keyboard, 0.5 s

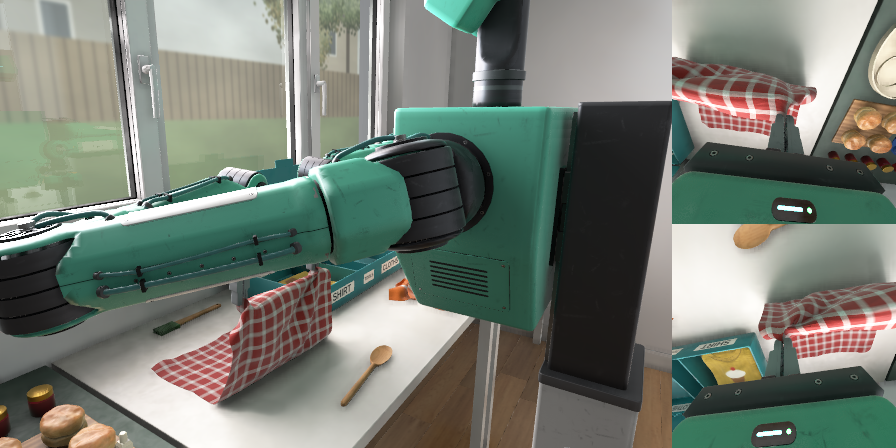R -54 338 986, -8 99 6, -57 0 -82, 2. L -182 339 796, -8 99 6, -57 1 -82, 2. Base. Camera 543, 0 24 97, 100 0 0

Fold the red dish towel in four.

R> a15 f8 w11 k1 l1 L> a16 f7 w13 k1 l1 x2
